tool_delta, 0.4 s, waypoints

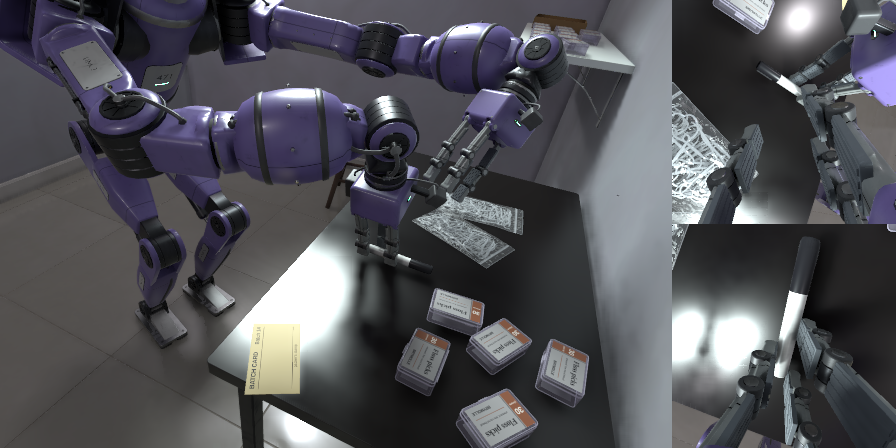R 118 422 563, 12 97 23, -44 26 -86, 14. L 237 313 619, -49 81 -32, -80 -57 -19, 46. Camera 455, 5 56 83, 100 -9 0

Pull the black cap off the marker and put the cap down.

R488472476501514524486 L499518514500500500483
